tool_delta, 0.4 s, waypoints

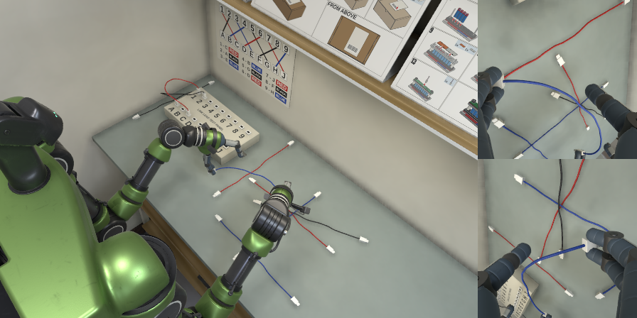R 133 1086 749, 16 87 47, -28 50 -82, 62, tips 0 -39 145, 12 40 147, -12 40 147. L -34 1087 932, 49 86 10, 85 -50 17, 93, tips 0 41 146, 12 -69 147, -12 -69 147. Base. Camera 1218, 0 76 65, 100 0 0

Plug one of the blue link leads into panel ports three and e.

R498504497500500499480t500511500i500487500m500488500 L497495499500500501471t500479496i500518504m500517504 B500501500
